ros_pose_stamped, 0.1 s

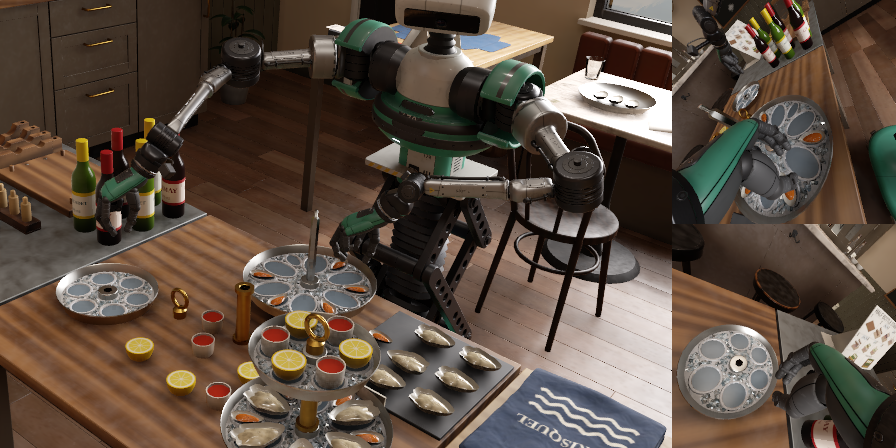R 659 -370 137, -1 0 -100, 87 -50 -1, 16, tips 15 31 124, 24 62 125, 7 62 125, -10 40 66, -21 39 60. L 360 55 126, -1 0 -100, -44 90 0, 34, tips 15 -23 124, 24 -71 125, 6 -71 125, -9 -40 66, -21 -39 59. Base. Camera 1738 945 1061, -73 -50 -46, -60 79 9
right_pose: {position: {x: 0.6586, y: -0.3699, z: 0.1375}, orientation: {x: -0.865, y: -0.502, z: 0.005, w: 0.004}}
right_gripper: {position: 0.0160}
right_thumb: {thumb_x: 0.0148, thumb_y: 0.0314, thumb_z: 0.1244}
right_index: {index_x: 0.0236, index_y: 0.0624, index_z: 0.1253}
right_middle: {middle_x: 0.0068, middle_y: 0.0624, middle_z: 0.1254}
right_ring: {ring_x: -0.0096, ring_y: 0.0398, ring_z: 0.0658}
right_little: {little_x: -0.0211, little_y: 0.0389, little_z: 0.0597}
left_pose: {position: {x: 0.3597, y: 0.0552, z: 0.1264}, orientation: {x: 0.225, y: -0.974, z: 0.002, w: 0.003}}
left_gripper: {position: 0.0337}
left_thumb: {thumb_x: 0.0151, thumb_y: -0.0227, thumb_z: 0.1244}
left_index: {index_x: 0.0240, index_y: -0.0714, index_z: 0.1253}
left_middle: {middle_x: 0.0062, middle_y: -0.0714, middle_z: 0.1252}
left_ring: {ring_x: -0.0095, ring_y: -0.0404, ring_z: 0.0659}
left_little: {little_x: -0.0213, little_y: -0.0393, little_z: 0.0594}
base: {forward: 0.0000, left: 0.0000, turn_left: 0.000}

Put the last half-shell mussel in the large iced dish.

right_pose: {position: {x: 0.6586, y: -0.3699, z: 0.1374}, orientation: {x: -0.865, y: -0.502, z: 0.005, w: 0.004}}
right_gripper: {position: 0.0162}
right_thumb: {thumb_x: 0.0151, thumb_y: 0.0314, thumb_z: 0.1244}
right_index: {index_x: 0.0245, index_y: 0.0625, index_z: 0.1252}
right_middle: {middle_x: 0.0068, middle_y: 0.0621, middle_z: 0.1254}
right_ring: {ring_x: -0.0097, ring_y: 0.0400, ring_z: 0.0655}
right_little: {little_x: -0.0213, little_y: 0.0394, little_z: 0.0593}
left_pose: {position: {x: 0.3828, y: 0.0953, z: 0.1270}, orientation: {x: 0.346, y: -0.938, z: -0.001, w: 0.000}}
left_gripper: {position: 0.0339}
left_thumb: {thumb_x: 0.0153, thumb_y: -0.0229, thumb_z: 0.1244}
left_middle: {middle_x: 0.0062, middle_y: -0.0715, middle_z: 0.1251}
left_ring: {ring_x: -0.0095, ring_y: -0.0404, ring_z: 0.0661}
left_little: {little_x: -0.0211, little_y: -0.0392, little_z: 0.0592}
base: {forward: 0.0000, left: -0.0001, turn_left: 0.000}
